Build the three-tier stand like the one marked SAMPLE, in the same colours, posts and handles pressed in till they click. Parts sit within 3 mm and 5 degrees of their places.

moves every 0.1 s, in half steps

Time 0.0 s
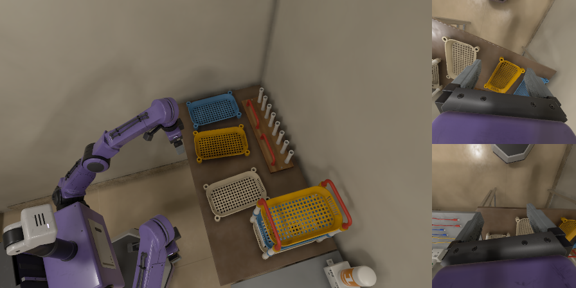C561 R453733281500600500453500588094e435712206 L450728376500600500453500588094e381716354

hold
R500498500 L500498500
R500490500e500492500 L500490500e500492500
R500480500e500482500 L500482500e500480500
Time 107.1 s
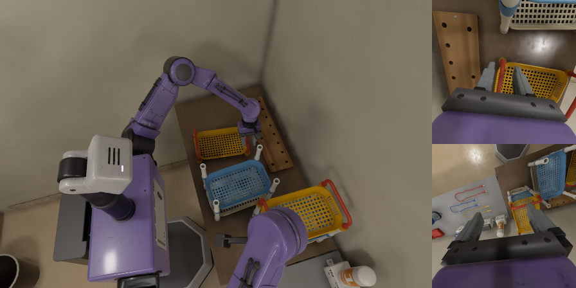C561 R518664267500600500485500599094e475642203 L528770396504597476401500485040e461664409

hold
L500526500
L502554498
L502580498500502500500
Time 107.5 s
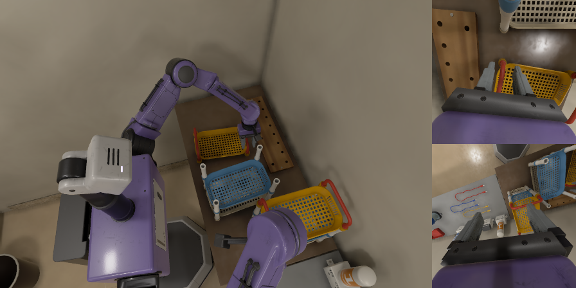C561 R517663268500600500485500599094e475642203 L528776395504597477401500485040e463665409

L502584498
L500576498
L500558500
L500534500
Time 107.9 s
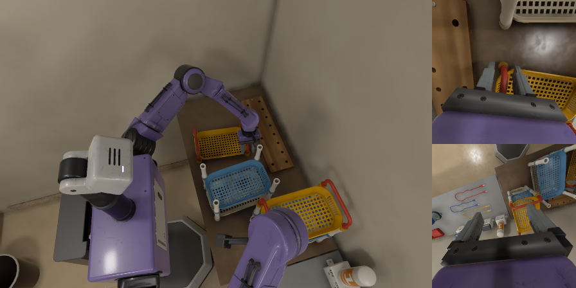C561 R518664267500600500485500599094e475642203 L528789395503597477401500486040e469673409

hold
hold
hold
L498498500500500500460
hold
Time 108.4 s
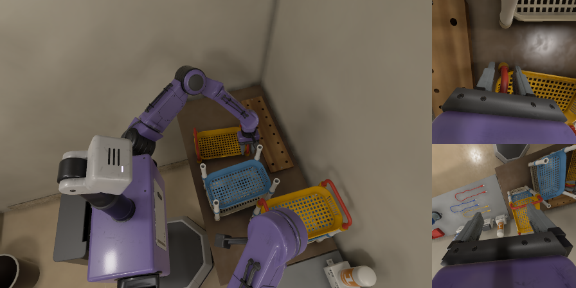C561 R518664267500600500485500599094e475642203 L528790395504597477401500486040e469674409

hold
L500500500
L500496500
L500474498e487488506
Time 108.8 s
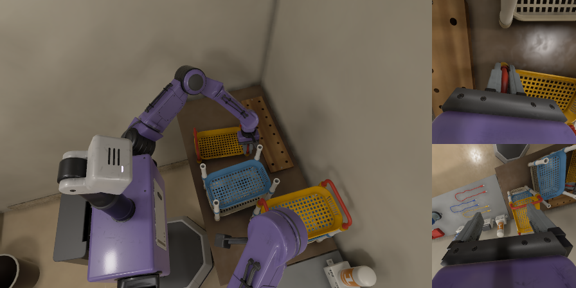C561 R518664267500600500485500599094e475642203 L528789395504597477401500486016e469674409

L500444498
L502412496
L501390494
L502378486500498502500
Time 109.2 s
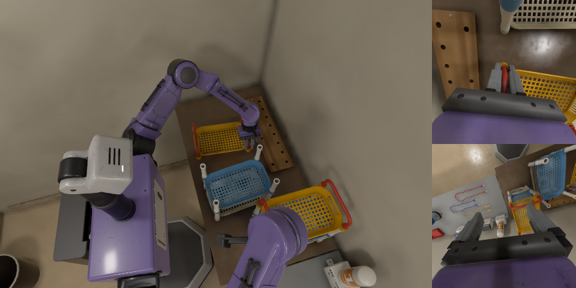C561 R518663268500600500485500599094e475642203 L528774395504597476401501485016e464667409

L504376481e460436486
L507376477e460442486
L507378477500498502500
L507376477
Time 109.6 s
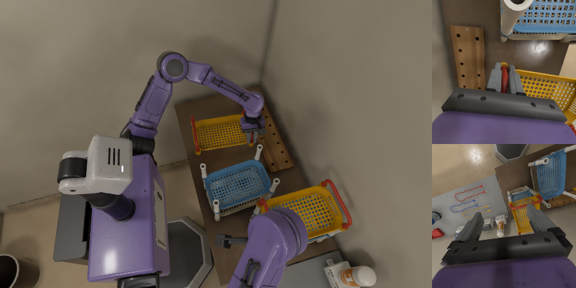C561 R518664268500600500485500599094e475642203 L530752391504597477401500484016e457656407

L507378475
L509378473500498500500e469458475
L509386471
L507404475
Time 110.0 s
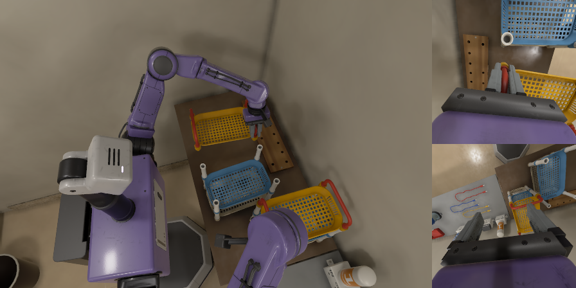C561 R518664267500600500485500599094e475642203 L531731386505597477402501482016e451647402

L506426479
L505456487
L503480494500498502500
hold
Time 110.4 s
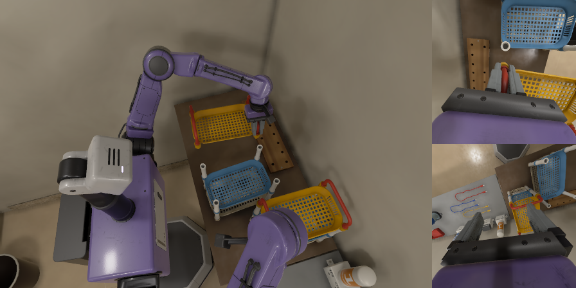C561 R518663267500600500485500599094e475642203 L532724384505597476402501482016e449644399

hold
hold
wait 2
L504482483
L510464463500498502500
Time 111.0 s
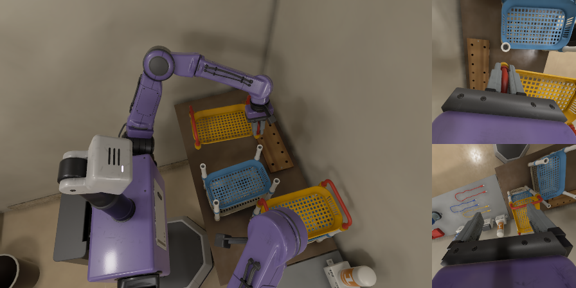C561 R518663268500600500485500599094e475642203 L532723383505597476402500481016e450644399

L521452433500494502500e512482466
L526454412500492502500
L532468396500492502500
L534480391500492500500
